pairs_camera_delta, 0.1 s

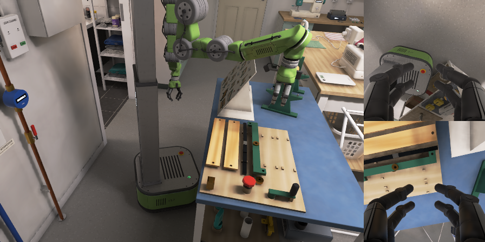R 404 -92 1040, -4 81 58, 36 -53 77, 38, tips 19 -27 146, 18 27 147, -18 27 146, -18 -27 146. L -61 -179 1976, -4 92 38, 91 -12 40, 40, tips 18 28 147, 18 -27 147, -18 -27 147, -18 27 147. Base. Camera 1574, 3 -82 -56

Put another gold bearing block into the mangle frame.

R: position x=-32 y=+34 z=-27 rotation rx=-0.6 ry=-1.0 rz=-0.2 grip=-1 thumb thumb_x=+0 thumb_y=+0 thumb_z=+0 index index_x=+0 index_y=+0 index_z=+0 middle middle_x=+0 middle_y=+0 middle_z=+0 ring ring_x=+0 ring_y=+0 ring_z=+0 | L: position x=+0 y=+0 z=+0 grip=+1 thumb thumb_x=+0 thumb_y=+0 thumb_z=+0 index index_x=+0 index_y=+0 index_z=+0 middle middle_x=+0 middle_y=+0 middle_z=+0 ring ring_x=+0 ring_y=+0 ring_z=+0 | base forward=+0 left=+0 turn_left=+0.0
